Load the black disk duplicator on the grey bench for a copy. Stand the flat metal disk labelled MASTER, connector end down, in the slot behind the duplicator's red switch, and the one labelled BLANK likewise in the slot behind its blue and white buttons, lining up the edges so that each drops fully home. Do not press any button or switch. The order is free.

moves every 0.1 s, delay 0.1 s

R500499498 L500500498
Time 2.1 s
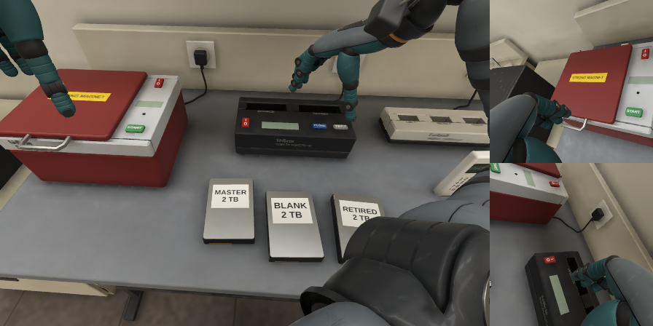C550 R533563341500600500434500575096t515488623i521606624m504606625r487607622l472604602e591559297 L445538313500600500566500425096t515512623i521394624m504394625r487393622l472396602e425510240

R500497498 L500497498
R500490499e500490501 L500490498e501491502
R500481499e500481500 L500481498e501482502
R500477498e500478500 L500477498e501478502
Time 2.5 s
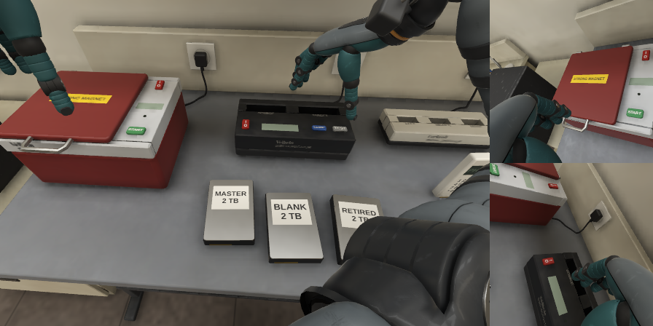C550 R534562341500600500434500575096t515488623i521606624m504606625r487607622l472604602e591560297 L446537313500600500566500425096t515512623i521394624m504394625r487393622l472396602e425511240

R500478498e500478500 L500478498e501479502
R500481498e501480499 L500482499e500480502
R500488499e501487499 L500489499e500487501
hold
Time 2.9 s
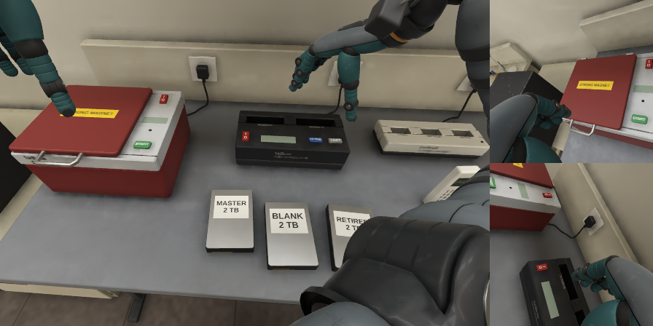C550 R534563341500600500434500575096t515488623i521606624m504606625r487607622l472604602e591560297 L445538313500600500566500425096t515512623i521394624m504394625r487393622l472396602e425511241

hold
hold
hold
hold
Rt500499500i500501500
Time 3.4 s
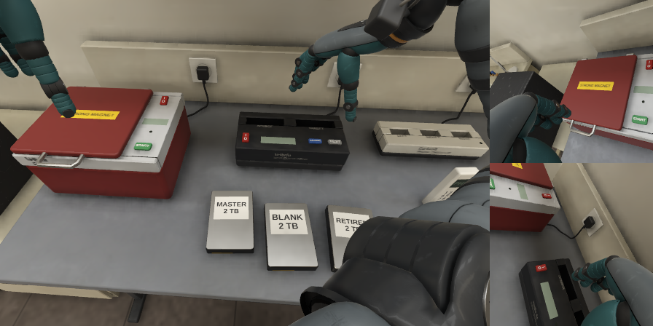C550 R534563341500600500434500575096t515488623i521606624m504606625r487607622l472604602e591559297 L445538313500600500566500425096t515512623i521394624m504394625r487393622l472396602e425510240

Rt500494498i500507497m500504498r500502499
Rt500486493i500516491m500512493r500508496l500504497
Rt500481488i500518488m500519488r500514491l499511492
Rt501482486i500517487m500518486r500515489l499515488
Rt499490491i500511489m500513490r500515488l498515486
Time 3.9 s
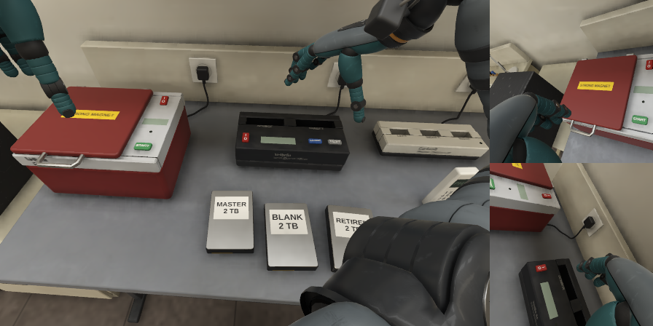C550 R534563341500600500434500575096t515471614i521621616m504621616r487617615l472611598e591559297 L445538313500600500566500425096t515512623i521394624m504394625r487393622l472396602e425510240

Rt500495494i500507493m500506494r500511491
hold
Rl499504496
R498501497500499500500t500504504i500494505m500495505r500494505l501494506
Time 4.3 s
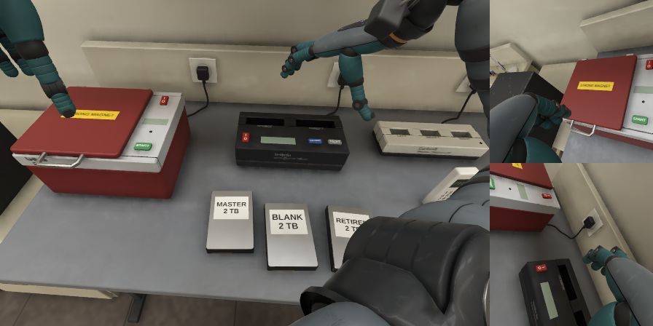C550 R534563341500600500434500575096t515464606i521630607m504630608r487630605l471620589e591559297 L445538313500600500566500425096t515512623i521394624m504394625r487393622l472396602e425510240

R496503496499495501500t500511509i500488510m500489510r500488510l501489510
R492508494498491502500t500512509i500488510m500488510r500488509
R488513492497489502500t500510507i500487509m500487509r500488509l501495504
R483519488496486502500t500506504i500493504m500494504r500495503l500498501e499507499
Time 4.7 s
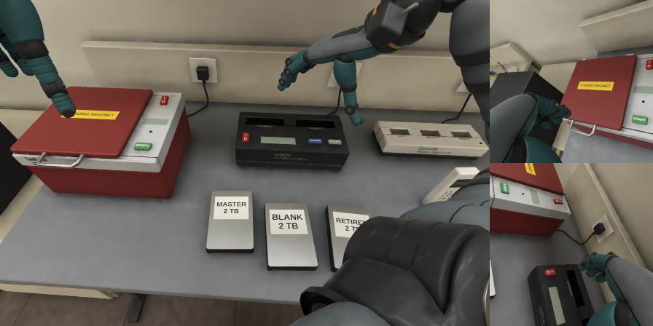C550 R531566339498600497427501569096t515474615i521618617m504619618r487619614l472610598e591560297 L445538313500600500566500425096t515512623i521394624m504394625r487393622l472396602e425510240

R477525485495484502500t500504502i500494503m500494503r500495503
R473530484495484503500t500503502r500497502
R472534482495485503500t500503502i500501500m500499500e499506500
R471535481496485503500t500503500i500494502m500496501e498505502
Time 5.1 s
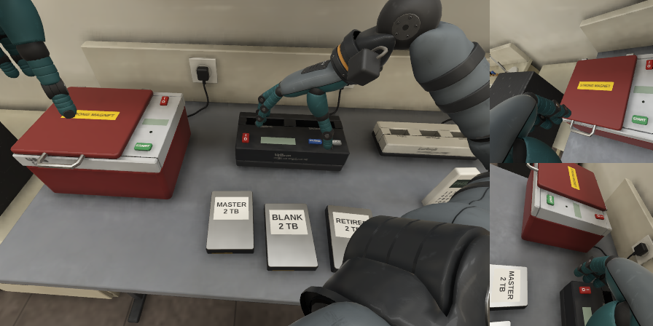C550 R520578333497599489413503549096t515480619i521611621m504612622r487613618l472609599e591562296 L445538313500600500566500425096t515512623i521394624m504394625r487393622l472396602e425510240

R471535482496485503500t500495497i500499501m500500501
R471535482496486503500t500501501i500501500m500501500
R471537482496486503500t500514504i500496501m500499500e494494512
R472538483496485503500t500500499i500501500m501500500
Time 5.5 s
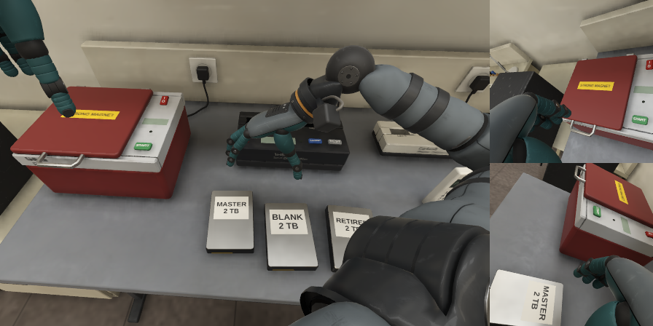C550 R507594325496598481404502528096t515481619i521611622m504612622r487612619l472609599e590562298 L446538313500600500566500425096t515512623i521394624m504394625r487393622l472396602e425509240

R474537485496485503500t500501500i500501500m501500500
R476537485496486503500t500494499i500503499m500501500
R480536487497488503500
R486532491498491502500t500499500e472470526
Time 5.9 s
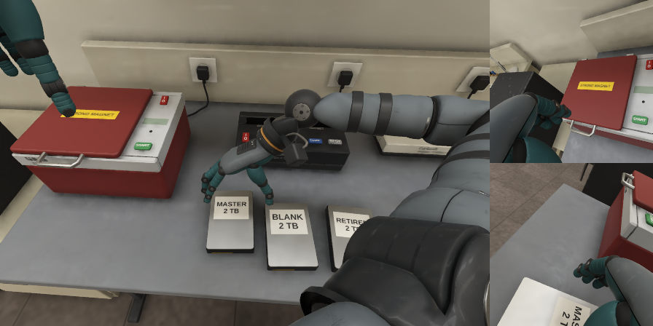C550 R496611318498596474400499506096t515483620i521610622m504611622r487612619l472609599e583553308 L446538313500600500566500425096t515512623i521394624m504394625r487393622l472396602e425509240

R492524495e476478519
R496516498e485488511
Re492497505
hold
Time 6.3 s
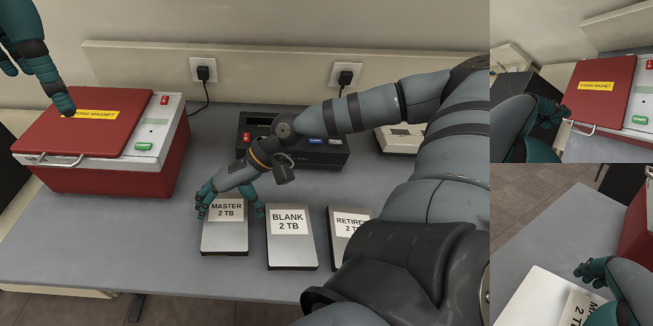C550 R493620317498596472400498500096t515483620i521611622m504611622r487612619l472609599e574544317 L446538313500600500566500425096t515512623i521394624m504394625r487393622l472396602e426509240

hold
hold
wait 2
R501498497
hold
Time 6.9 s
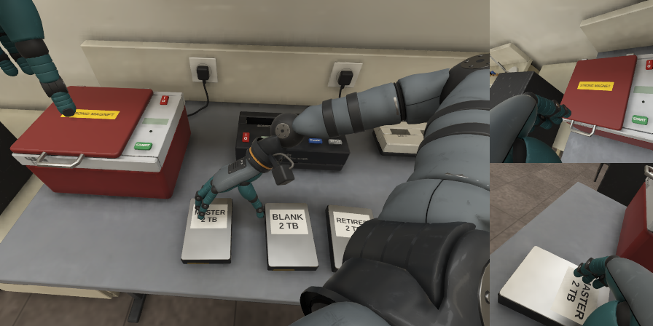C550 R493620317498596472400498500096t515483620i521611622m504611622r487612619l472609599e574544317 L446538313500600500566500425096t515512623i521394624m504394625r487393622l472396602e426509240

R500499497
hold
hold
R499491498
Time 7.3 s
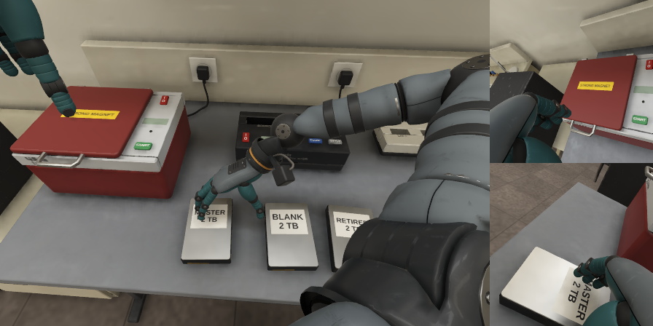C550 R493620316498596472400498500096t515483620i521611622m504611622r487612619l472609599e574544317 L446538313500600500566500425096t515512623i521394624m504394625r487393622l472396602e426509240

R496483497
R486481492
R477485488
R476498488
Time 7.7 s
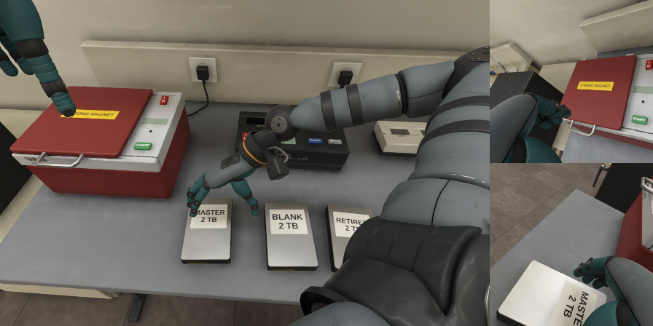C550 R488614315498596473400498500096t515483620i521611622m504611622r487612619l472609599e573541317 L446538313500600500566500425096t515512623i521394624m504394625r487393622l472396602e425509240

R479512489
R487517493
R495515496
R500508497
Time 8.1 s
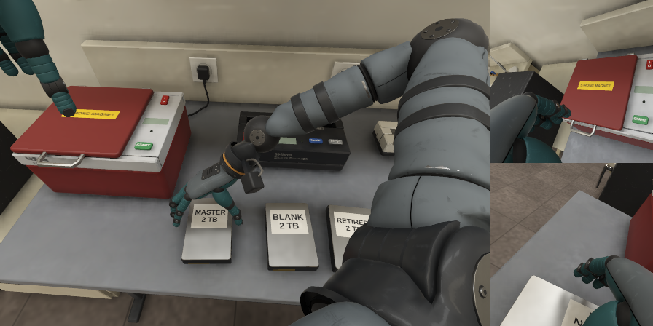C550 R481619311499596472400499500096t515483620i521611622m504611622r487612619l472609599e561536323 L446538313500600500566500425096t515512623i521394624m504394625r487393622l472396602e426509240

hold
hold
R500500499
hold
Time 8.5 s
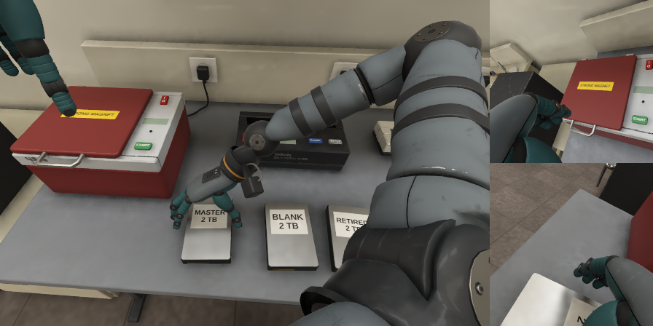C550 R481620311498596472400498500096t515483620i521611622m504611622r487612619l472609599e560537324 L446538313500600500566500425096t515512623i521394624m504394625r487393622l472396602e426509240

hold
R500509500
R500518500500499500500e488508506
R499518500e487505506
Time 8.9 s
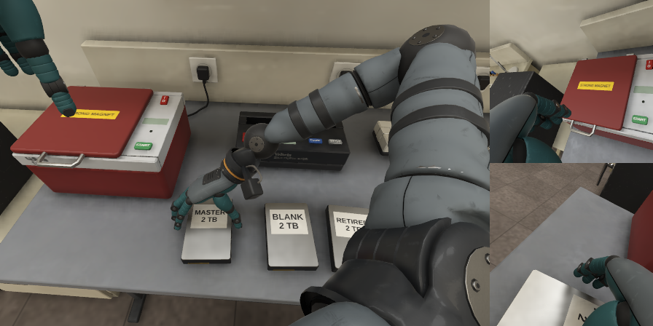C550 R481623312498596472400498500096t515483620i521611622m504611622r487612619l472609599e559538324 L446538313500600500566500425096t515512623i521394624m504394625r487393622l472396602e426509240

R500513499e490502504
R501507498
R500501499
R500499499501500500500
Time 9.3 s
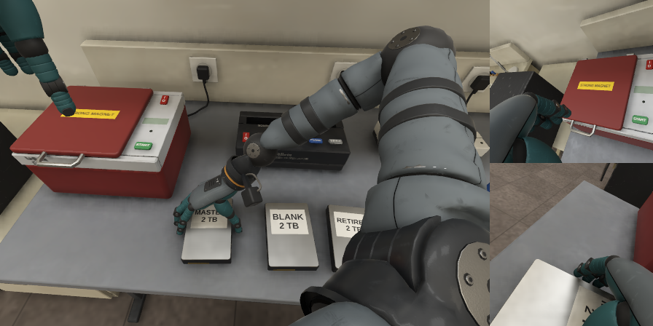C550 R481628312498596472400498499096t515483620i521611622m504611622r487612619l472609599e555539326 L446537313500600500566500425096t515512623i521394624m504394625r487393622l472396602e426509240

Rt500503502i500496502m500498502r500497502l500497503
Rt500508504i500491504m500492503r500491502l501493505
Rt500512504i500487504m500488503r500487502l501490506
Rt500512502i500494501m500488501r500489501l501491505
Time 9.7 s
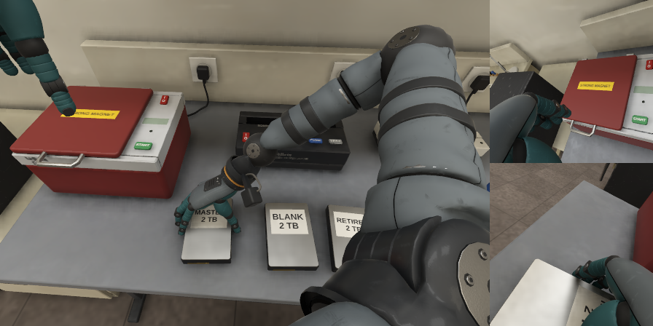C550 R481628312498596473400498499096t515487623i521607624m504606625r488606621l472605602e555539326 L446537313500600500566500425096t515512623i521394624m504394625r487393622l472396602e426509240

Rt500499500i500502499m500495500r500499501l500502499
Rt500517504i500496502m500498501r500497501
Rt500536504i499485504m500493501r500495501l499500500
Rt501552502i499475505m500488501l500498501
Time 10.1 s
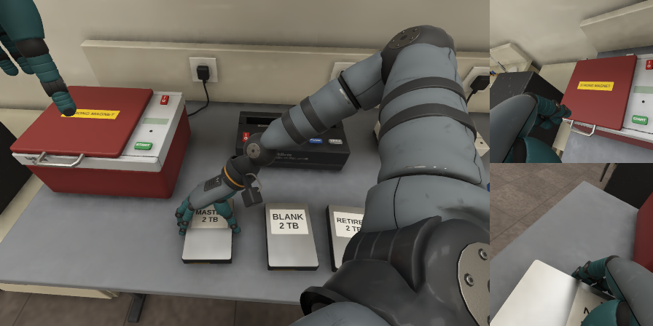C550 R481628312498596473400498499096t515488623i521605624m504603626r487602622l472604602e555539326 L446537313500600500566500425096t515512623i521394624m504394625r487393622l472396602e426509240

Rl500499501
Rt501552501i499473505m500485500r501493501
hold
Rl500497501
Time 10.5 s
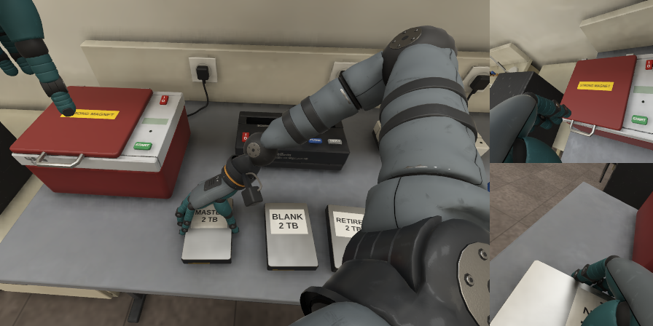C550 R481627312498596473400498499096t515489623i521604625m504602626r487602622l472602603e555539326 L446537313500600500566500425096t515512623i521394624m504394625r487393622l472396602e425509240

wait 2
R500500498m501486500l499497502
hold
R500499498
R500497498l500499501
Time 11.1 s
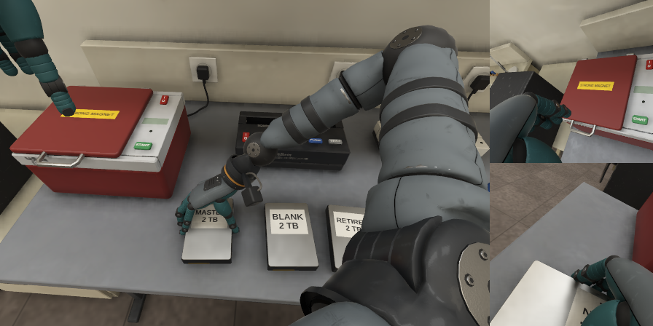C550 R481627312498596473400497499096t516489623i521604625m504602626r487602622l472601604e555539326 L446537313500600500566500425096t515512623i521394624m504394625r487393622l472396602e426509240

R500496498
R500494499
R500491499
R499488499
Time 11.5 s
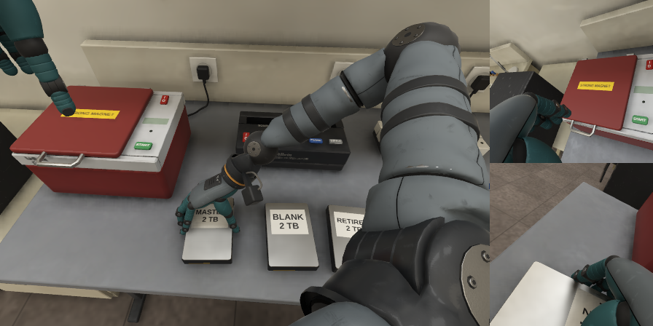C550 R481626312498596473400498499096t516489623i521603625m504602626r487602622l472600605e556538325 L446537313500600500566500425096t515512623i521394624m504394625r487393622l472396602e426509240

R500482499l499499501
R501474501502500500500
R503465505506501500500
R505460509511501499500t500552501i500476504m501485500l499501500
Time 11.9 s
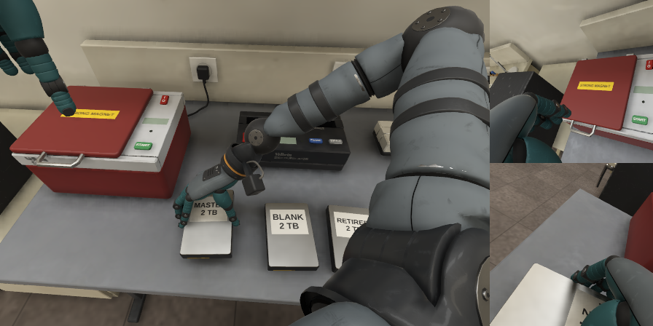C550 R482618312498597475400498500096t516489624i521602625m504602626r487602622l472600605e558533323 L446537313500600500566500425096t515512623i521394624m504394625r487393622l472396602e426509240

R507463512515500499500e502459482
R509469513517500499500
R510473516518500499500l499499500
R511475519518501499500
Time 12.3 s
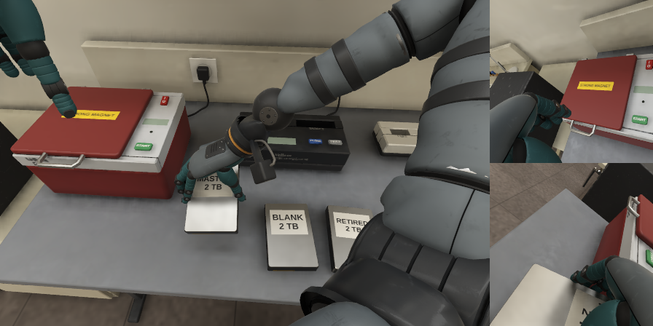C550 R485604319499600497400499500096t516489623i521602625m504602626r487602622l472600605e560516315 L446538313500600500566500425096t515512623i521394624m504394625r487393622l472396602e426509240

R512476521518501499500
R513478522518500499500
R513481523518500499500i499477504r500493501l499504498
R514483524518500499500
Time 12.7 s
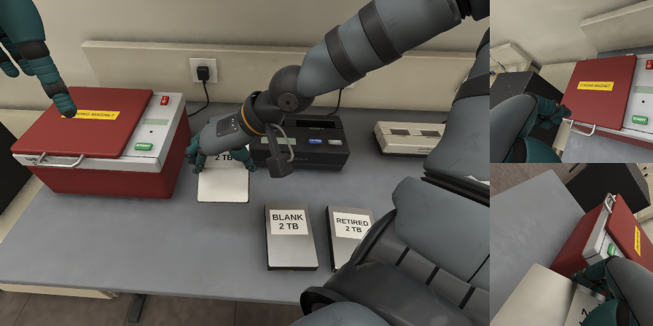C550 R491593332500596528400500501096t516489624i521602625m504602626r488602622l472598606e558500301 L446538313500600500566500425096t515512623i521394624m504394625r487393622l472396602e425509240

R513486524516500499500e486484485
R512488523515501499500t499552500l500497502e495494492
R513489525516501499500e501499497
R516489527518501499500e501500498
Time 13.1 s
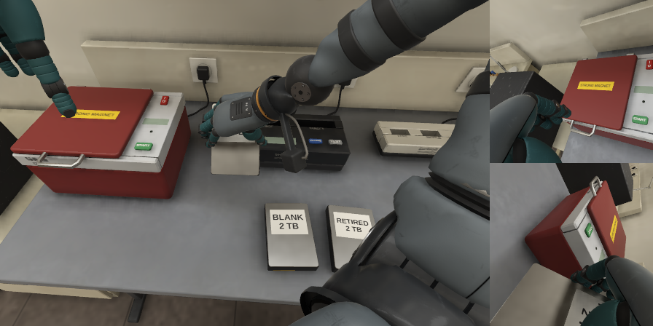C550 R497589343501589547400500502096t516490624i521602625m504602626r487602622l472598605e555495297 L446538313500600500566500425096t515512623i521394624m504394625r487393622l472396602e426509240

R517490528519500498500t498552500l500501500e498502501
R515492528519500498500e497503506
R514494527518501499500e500508510
R514496527518501499500e506513513
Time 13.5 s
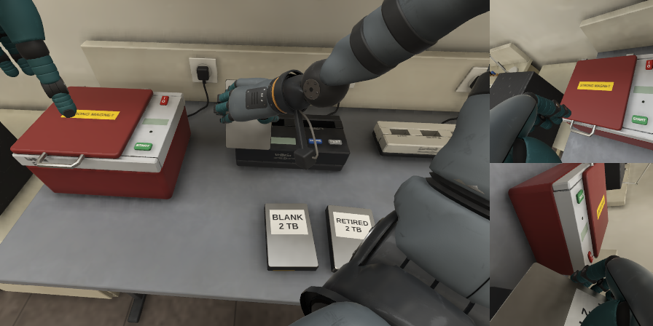C550 R504585359503570571400501504096t516490624i521602625m504602626r487602622l472598606e557497298 L446538313500600500566500425096t515512623i521394624m504394625r487393622l472396602e426509240

R514498526518500499500e507516516
R513500524518500499500e510520518
R511501522518501499500e509523519
R510502522519501499500
